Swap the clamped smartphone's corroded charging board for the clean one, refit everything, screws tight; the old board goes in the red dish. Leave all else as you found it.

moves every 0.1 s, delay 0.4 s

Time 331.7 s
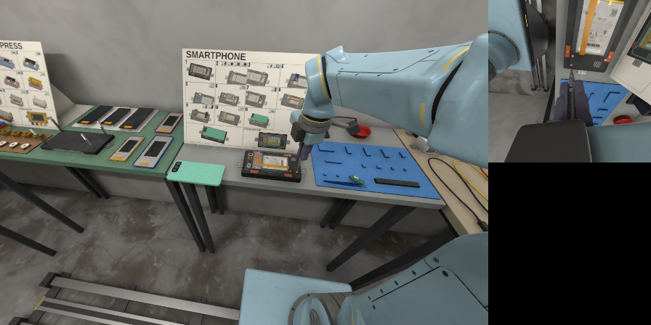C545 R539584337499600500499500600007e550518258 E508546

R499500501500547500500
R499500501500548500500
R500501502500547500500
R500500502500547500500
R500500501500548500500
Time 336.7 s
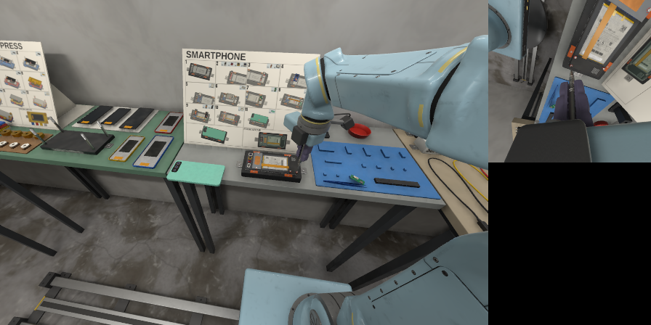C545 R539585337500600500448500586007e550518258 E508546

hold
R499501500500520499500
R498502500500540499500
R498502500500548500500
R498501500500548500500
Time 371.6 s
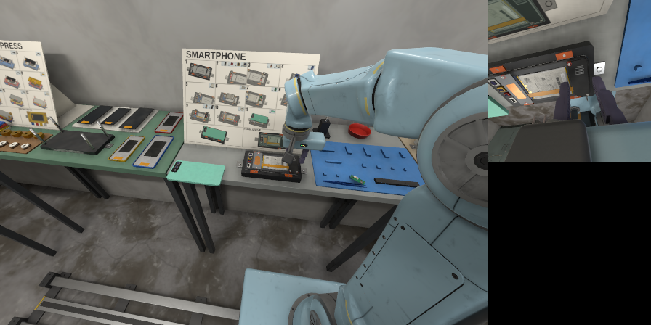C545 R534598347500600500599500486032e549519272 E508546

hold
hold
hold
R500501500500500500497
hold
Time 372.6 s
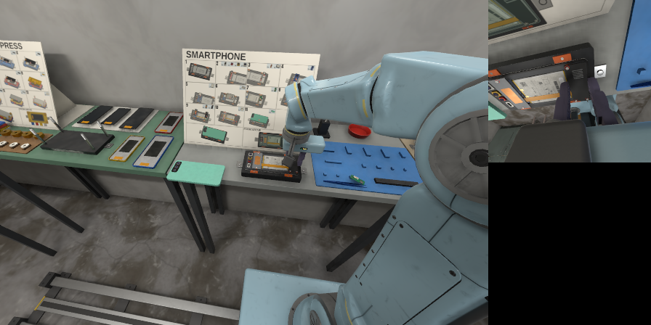C545 R535600347500600500599500486025e549519273 E508546

hold
hold
hold
R502489500500502500500
R507480499500505500500
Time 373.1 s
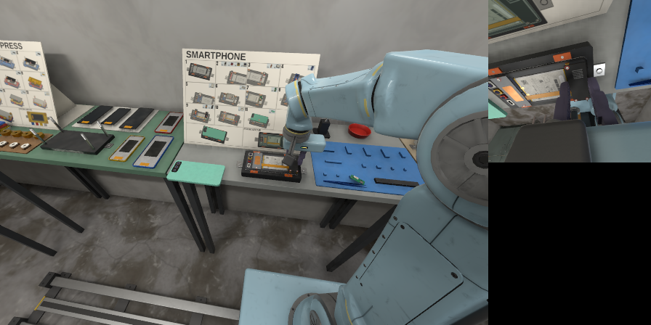C545 R535599347500600500599500486025e549519272 E508546

R523484497500515500500
R538493496500526500500
R547497495500532500500
R549499497500534499500
R551500502500535499500
R552500509500534500500
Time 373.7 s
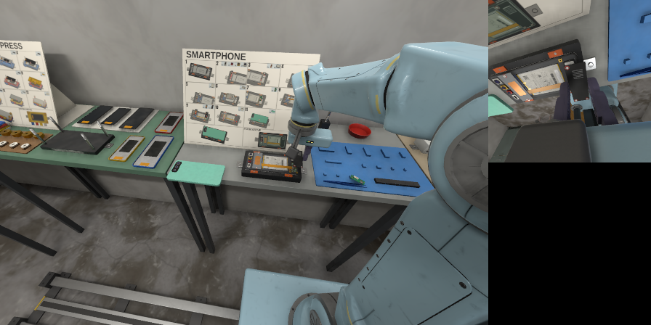C545 R542593346500600500595500470025e550519268 E508546

R554501517500534500500
R554502524500534500500
R555502529500534500500
R555503531500534500500
R553507530500532500500
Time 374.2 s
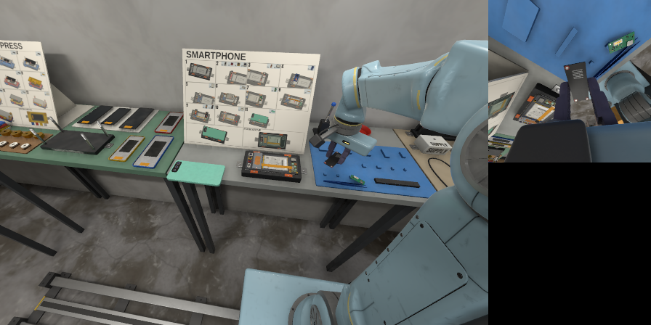C545 R570592348500600500557500418025e554519273 E508546

R547510527501529499500
R531516518501519499500
R514520508500509500500
R504513502
R500504500
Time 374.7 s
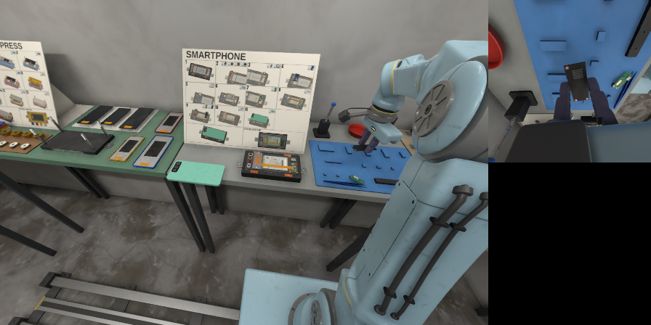C545 R597594362499600500503500400025e562525291 E508546

R499500500
hold
R500500501
R501503502
R502506504500499501500
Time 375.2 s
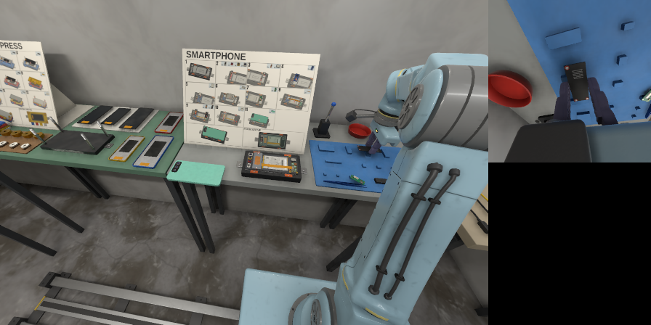C545 R605601367500600500484500401025e566529299 E508546

R502507504
R501507502500500500503
R500504501500500500500
R500501501500500500506
hold
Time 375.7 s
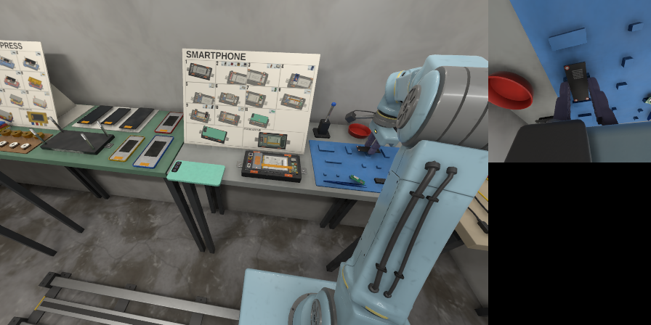C545 R606603368499600500485500401025e566530300 E508546

R500501500
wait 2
R500491501
R498481500500498500500
R487476493500492500500
R472476484500484500500
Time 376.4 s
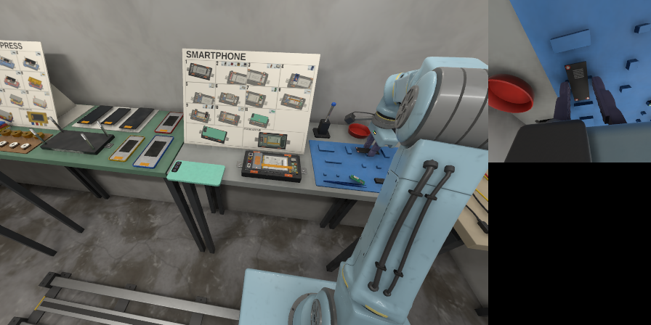C545 R606604369499600500485500401032e567531301 E508546

R459484476500476500500
R451494471500471500500
R448498469500469500500
R448498469500469500500
R446499472500469500500
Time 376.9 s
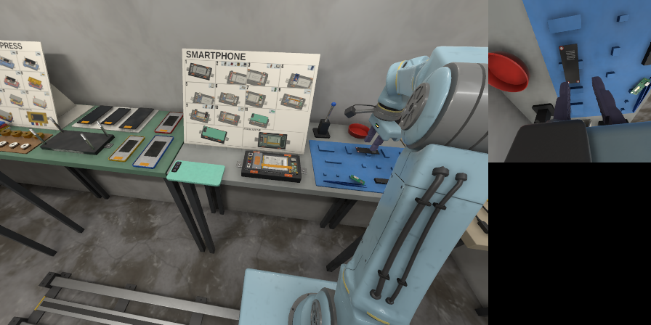C545 R598593364499600500502500400032e561525291 E508546

R445500477500471500500
R443501483499473500500
R441501490499475500500
R440502496500477500500
R440503500500478500500
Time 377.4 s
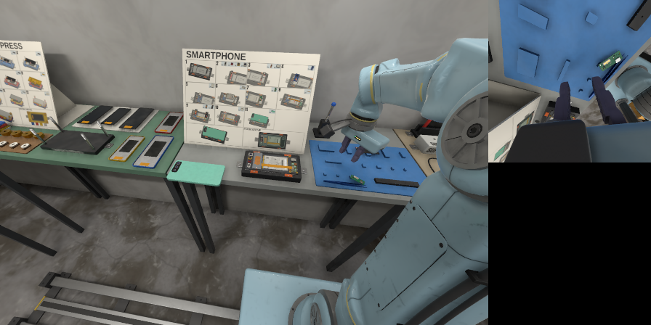C545 R569593348500600501557501418032e553519270 E508546

R439504502500478500500
R440504502500479500500
R443503501500480501500
R446503502500481501500
R460502501500486501500
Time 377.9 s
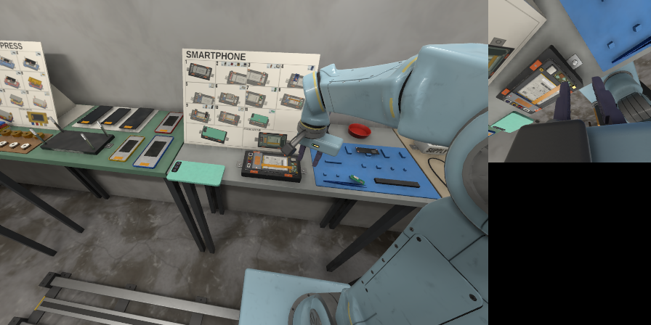C545 R536594345501600500588500452032e548519269 E508546

R473502501500490500500
R487501501500495500500
R496500501
hold
hold
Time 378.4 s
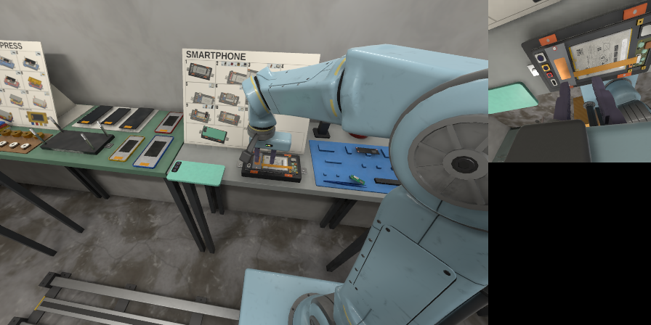C545 R509595345500600500599500483032e544520276 E508546

R501505500
R501509500
R501511500
R501510499
R501506499
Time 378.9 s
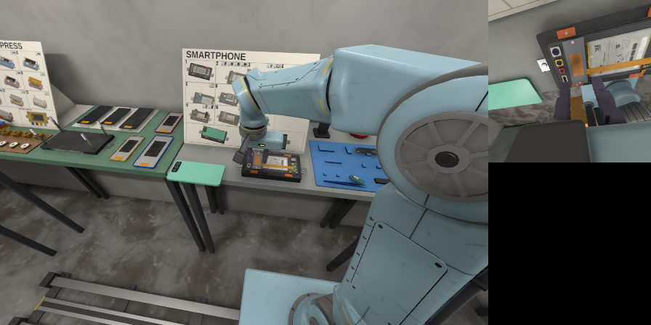C545 R507595345500600500599500486032e543520277 E508546

hold
R500501500500500500493
hold
R500501500
R500501500500500501497
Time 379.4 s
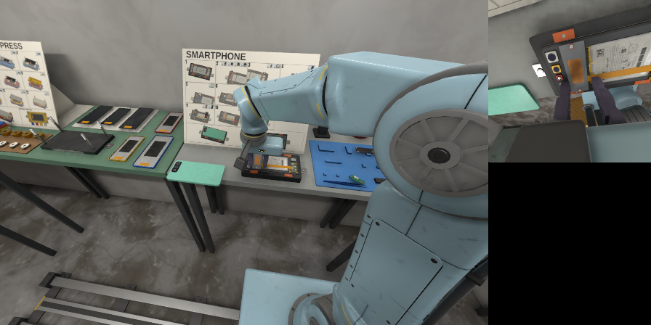C545 R507600345500600500599500486031e543521278 E508546

hold
hold
R500499500
R500496500
hold
